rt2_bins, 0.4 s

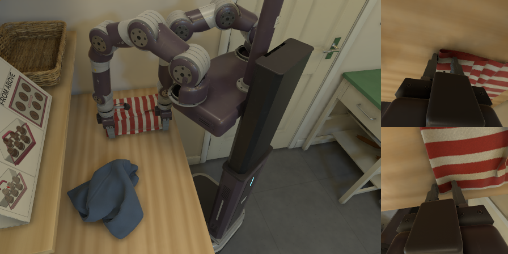R 267 102 858, 1 1 -100, 84 -55 0, 36. L 401 314 857, -1 -1 -100, 84 -54 0, 36. Base. Camera -371 703 1755, 43 -55 -72, -73 -68 7

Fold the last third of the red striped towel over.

0 128 127 127 128 128 128 191 128 128 128 129 127 128 190 128 128 128
